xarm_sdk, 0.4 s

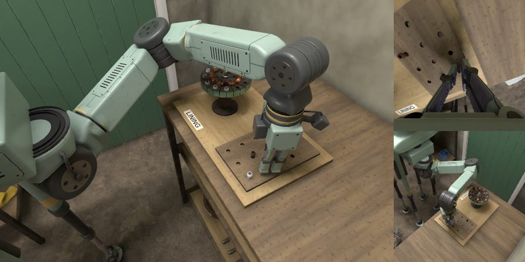R 628 -194 54, 0 0 -100, -50 -87 0, 10. Base. Camera 354 -401 501, 30 62 -73, 87 -49 -6
arm.set_servo_cartesian([627.9, -194.3, 53.7, 179.8, 0.0, -29.8])
arm.set_gripper_position(69)
base.move(0.0, 0.0, 0.0)

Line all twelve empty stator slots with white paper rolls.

arm.set_servo_cartesian([631.3, -186.8, 85.4, 179.9, 0.0, -29.8])
arm.set_gripper_position(52)
base.move(-0.2, 0.0, 0.0)
